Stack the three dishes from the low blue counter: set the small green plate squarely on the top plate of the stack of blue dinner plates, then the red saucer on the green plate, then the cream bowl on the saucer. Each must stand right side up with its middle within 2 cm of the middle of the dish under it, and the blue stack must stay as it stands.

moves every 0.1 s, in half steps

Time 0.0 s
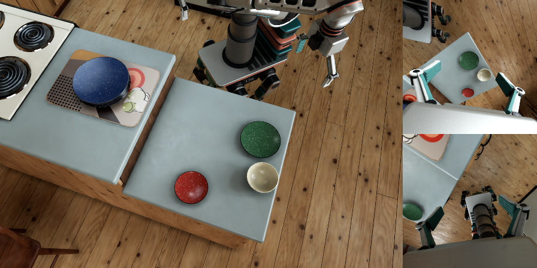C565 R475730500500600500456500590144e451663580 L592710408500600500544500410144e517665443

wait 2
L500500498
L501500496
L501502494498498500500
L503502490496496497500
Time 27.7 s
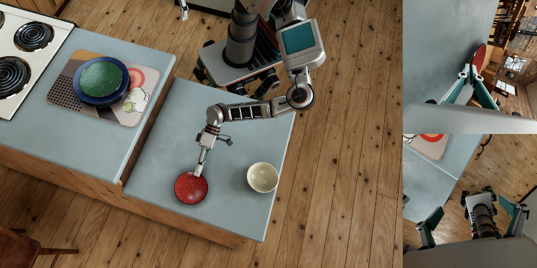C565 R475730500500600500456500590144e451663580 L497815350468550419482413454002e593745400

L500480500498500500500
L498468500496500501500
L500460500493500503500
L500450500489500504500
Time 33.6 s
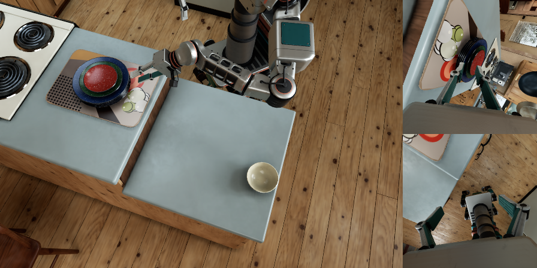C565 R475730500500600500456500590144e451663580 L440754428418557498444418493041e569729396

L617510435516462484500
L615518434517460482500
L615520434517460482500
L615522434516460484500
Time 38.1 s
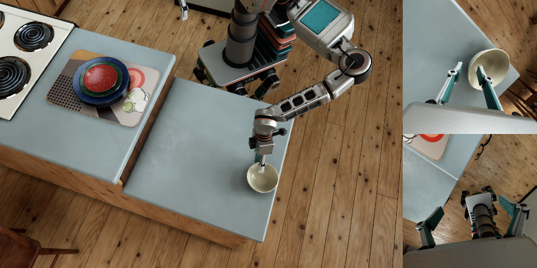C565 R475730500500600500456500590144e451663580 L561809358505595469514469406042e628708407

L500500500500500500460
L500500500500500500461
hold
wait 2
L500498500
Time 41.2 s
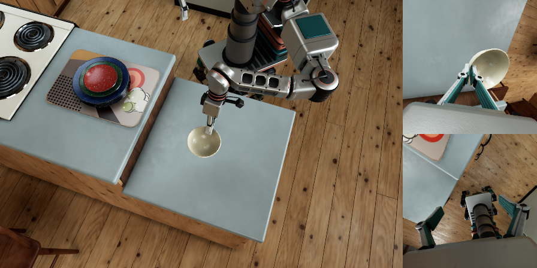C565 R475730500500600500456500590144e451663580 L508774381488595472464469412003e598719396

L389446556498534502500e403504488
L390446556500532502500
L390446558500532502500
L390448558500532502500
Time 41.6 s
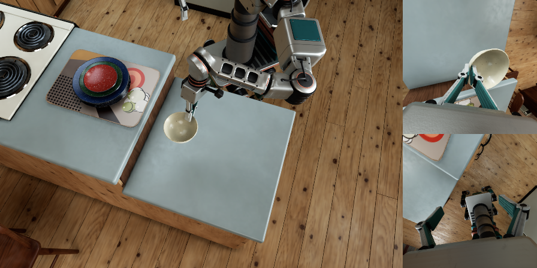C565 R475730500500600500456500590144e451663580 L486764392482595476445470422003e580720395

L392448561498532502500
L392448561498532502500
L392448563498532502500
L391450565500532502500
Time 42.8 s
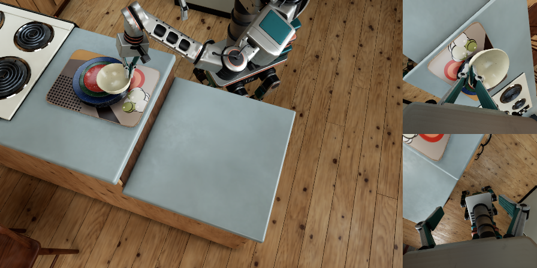C565 R475730500500600500456500590144e451663580 L429743427472595490411470466003e523712416

L401510570498526502500
L412524562498524502500
L433542545499516504500
L454556523499510504500
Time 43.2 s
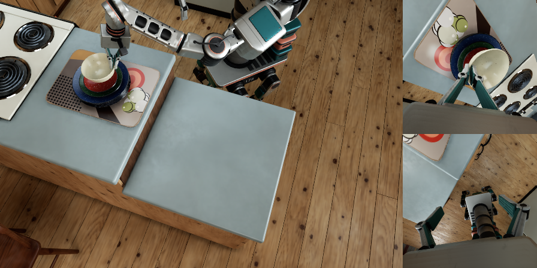C565 R475730500500600500456500590144e451663580 L413746439471596493407470480003e509713429

L477560507
L490556499
L498542500
L500528500
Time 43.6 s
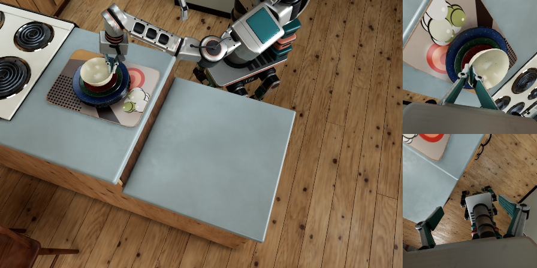C565 R475730500500600500456500590144e451663580 L409755440470595494407469482003e508719431

L500514500
L500508498500500500526
hold
L500502498500500500500
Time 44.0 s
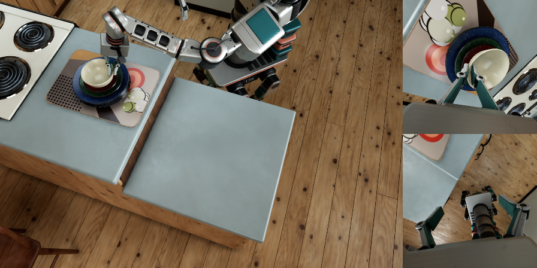C565 R475730500500600500456500590144e451663580 L409758440470595494407469482018e509720431

hold
hold
hold
L506484501
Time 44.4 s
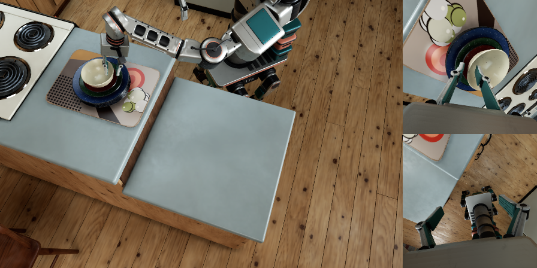C565 R475730500500600500456500590144e451663580 L409758440470595494407469482032e509720431

L512466502
L518440505
L523426506500500500540
L533412509500500500540
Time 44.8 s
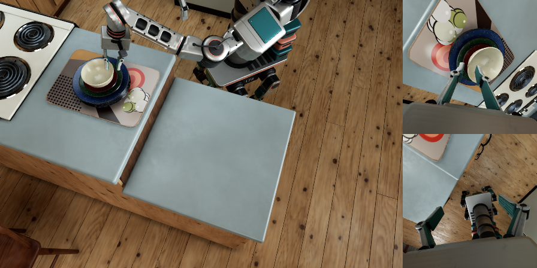C565 R475730500500600500456500590144e451663580 L413747441469595494407469482032e510716429

L545406509500500500540
L567412512500500500540
L582430516500500498540
L565458512500500498540
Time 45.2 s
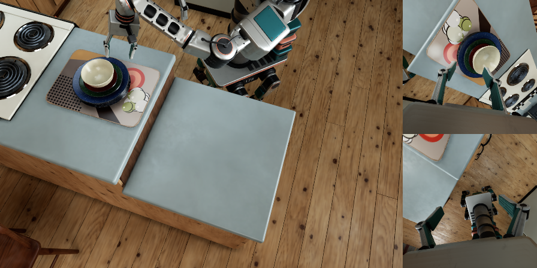C565 R475730500500600500456500590144e451663580 L424733443469595493407468482085e515708423

L536482505502500498540
L510498501502500498540
L500502500500500498528
hold
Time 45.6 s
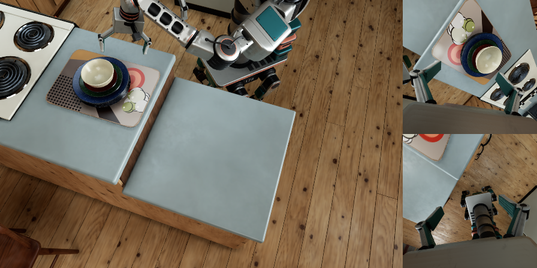C565 R475730500500600500456500590144e451663580 L427732443469595494407469482144e518707420

hold
hold
hold
L500500500
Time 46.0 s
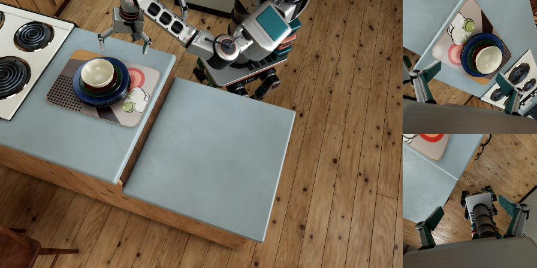C565 R475730500500600500456500590144e451663580 L427732443469595494407469482144e518706420

hold
hold
hold
hold
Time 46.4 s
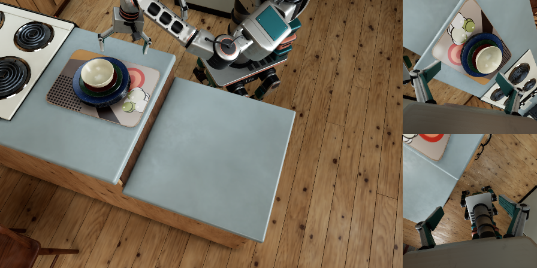C565 R475730500500600500456500590144e451663580 L427732443469595494407469482144e518706421

done
